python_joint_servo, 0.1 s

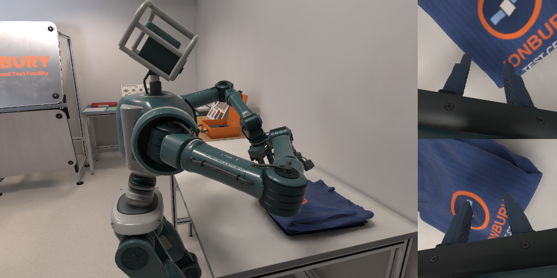R joints 77 48 -79 118 -115 82 125, 467 -152 162, 36 10 -93, -75 -55 -36, 44. L joints 104 20 -109 111 -106 72 39, 456 30 163, 39 -2 -92, -76 -57 -31, 44. Torso joints 422. Base. Camera 30 -895 581, 18 94 -28, 98 -19 -1
right.servo_j([1.337, 0.837, -1.375, 2.067, -2.012, 1.433, 2.179])
right.gripper.move(0.044)
left.servo_j([1.816, 0.354, -1.905, 1.931, -1.852, 1.251, 0.684])
left.gripper.move(0.044)
torso.move(0.422)
base.move(0.000, 0.000, 0.000)

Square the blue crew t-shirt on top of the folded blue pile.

right.servo_j([1.374, 0.800, -1.377, 1.970, -1.954, 1.441, 1.977])
left.servo_j([1.810, 0.364, -1.883, 1.852, -1.794, 1.256, 0.725])
